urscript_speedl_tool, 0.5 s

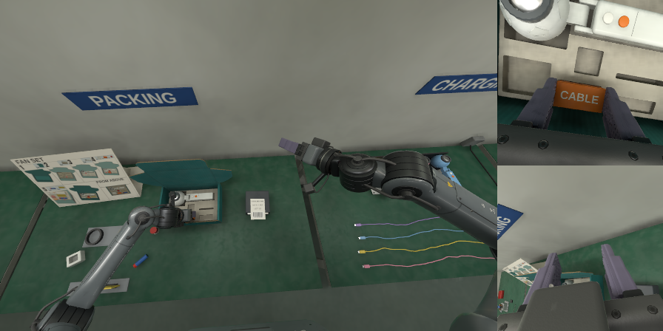R 132 448 289, -54 50 68, 78 61 17, 54. L -299 826 136, -1 98 21, 100 0 7, 59. Base. Camera 898, 0 90 44, 100 0 0

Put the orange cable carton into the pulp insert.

speedl(in_tool([0.000, 0.000, 0.000, 0.00, 0.00, 0.00]), a=5) # right
rq_move(107) # right
speedl(in_tool([-0.017, 0.000, 0.016, -0.01, 0.37, 0.00]), a=5) # left
rq_move(102) # left
set_base([0.000, 0.000, 0.000])
